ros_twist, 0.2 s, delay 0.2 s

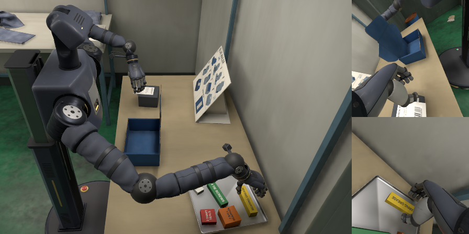R 720 -296 860, -2 1 -100, 99 15 -1, 54, tips 15 12 124, 21 81 125, 4 81 126, -12 82 121, -28 84 109. L 259 351 916, 0 0 -100, -34 94 0, 34, tips 15 -23 124, 21 -72 125, 4 -71 125, -12 -72 122, -28 -74 109. Base. Camera 343 -963 1780, 9 77 -63, 100 -8 4

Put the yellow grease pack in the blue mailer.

right_twist: {linear: {x: 0.000, y: 0.000, z: 0.000}, angular: {x: 0.02, y: 0.01, z: 0.03}}
right_gripper: {position: 0.054}
right_thumb: {thumb_x: 0.000, thumb_y: 0.000, thumb_z: 0.000}
right_index: {index_x: 0.000, index_y: 0.000, index_z: 0.000}
right_middle: {middle_x: 0.000, middle_y: 0.000, middle_z: 0.000}
right_ring: {ring_x: 0.000, ring_y: 0.000, ring_z: 0.000}
right_little: {little_x: 0.000, little_y: 0.000, little_z: 0.000}
left_twist: {linear: {x: 0.000, y: 0.000, z: 0.000}, angular: {x: 0.00, y: 0.00, z: 0.00}}
left_gripper: {position: 0.034}
left_thumb: {thumb_x: 0.000, thumb_y: 0.000, thumb_z: 0.000}
left_index: {index_x: 0.000, index_y: 0.000, index_z: 0.000}
left_middle: {middle_x: 0.000, middle_y: 0.000, middle_z: 0.000}
left_ring: {ring_x: 0.000, ring_y: 0.000, ring_z: 0.000}
left_little: {little_x: 0.000, little_y: 0.000, little_z: 0.000}
cmd_vel: {linear: {x: 0.000, y: 0.000}, angular: {z: 0.00}}
